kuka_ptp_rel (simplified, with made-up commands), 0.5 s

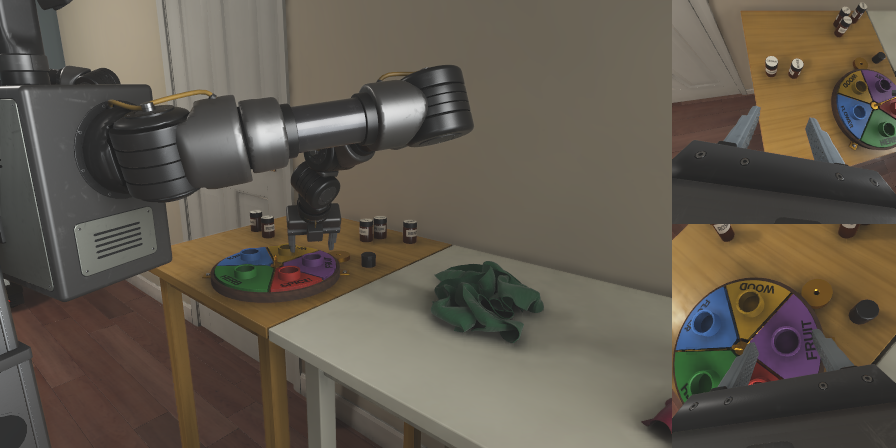R joints 102 46 -117 129 -39 -28 -58, 507 -176 894, 46 39 -79, 65 -76 0, 76. L joints 127 56 -121 129 -45 -8 -54, 530 253 1027, 53 -37 -76, -58 -82 0, 65. Torso joints 675. Camera -319 -765 1237, 81 51 -28, 53 -85 -2

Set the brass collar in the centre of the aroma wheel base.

R: PTP_REL {A1 2.89, A2 -12.22, A3 -2.33, A4 -5.88, A5 -10.92, A6 -5.16, A7 30.07}
L: PTP_REL {A1 0.07, A2 0.01, A3 0.02, A4 0.00, A5 -0.04, A6 0.07, A7 0.03}
